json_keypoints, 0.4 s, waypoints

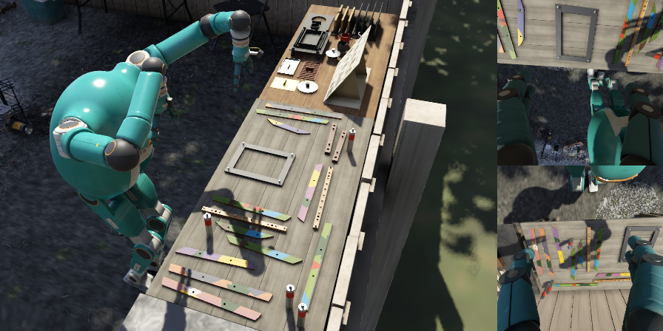R 294 -77 1168, 0 0 -100, 0 100 0, 126, tips 0 -75 146, 12 74 147, -12 74 147. L 451 273 1180, 0 0 -100, 0 -100 0, 126, tips 0 75 145, 12 -74 147, -12 -74 147. Base. Camera 967 -1127 2134, -24 68 -69, 95 32 -2
{"right": {"points": [293.9, -77.2, 1288.0, 293.7, -150.4, 1168.0, 293.6, -4.3, 1167.9], "thumb": [0.0, -74.9, 145.6], "index": [11.5, 73.6, 146.7], "middle": [-11.5, 73.6, 146.7]}, "left": {"points": [451.0, 273.4, 1299.7, 451.3, 200.0, 1179.9, 451.0, 346.1, 1179.5], "thumb": [0.0, 75.1, 145.4], "index": [11.5, -74.1, 146.5], "middle": [-11.5, -74.1, 146.5]}, "base": [0.0, 0.0, 0.000]}

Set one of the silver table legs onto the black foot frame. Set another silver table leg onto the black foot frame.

{"right": {"points": [294.8, -77.9, 1288.8, 294.6, -150.9, 1168.8, 294.5, -4.8, 1168.8]}, "left": {"points": [451.9, 273.2, 1300.1, 452.1, 199.9, 1180.2, 451.8, 346.0, 1180.0]}, "base": [64.0, -61.2, 0.088]}
